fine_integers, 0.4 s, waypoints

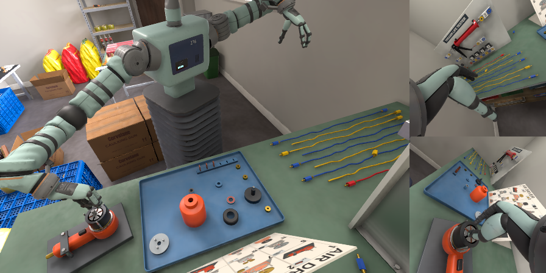R 371 -603 129, 4 4 -100, 67 74 6, 7, tips 12 25 105, 13 53 105, 6 36 61. L 455 233 362, 0 0 -100, -100 0 0, 81, tips 13 10 103, 18 -89 104, 3 -90 105. Base. Camera 846 -544 609, -61 47 -64, 67 73 -10
37139,-60341,12878,11295,29096,824,678,1240,2523,10475,1309,5283,10534,550,3640,6077,45511,23267,36235,-22226,22193,38,8060,1269,1033,10331,1783,-8905,10425,345,-8955,10524,0,0,0

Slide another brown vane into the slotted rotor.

38194,-54488,15810,11301,29099,839,602,1182,2543,10506,1270,5308,10534,547,3656,6240,45481,23359,36255,-22242,22219,16,8060,1269,1033,10331,1783,-8905,10425,344,-8955,10524,18,78,5
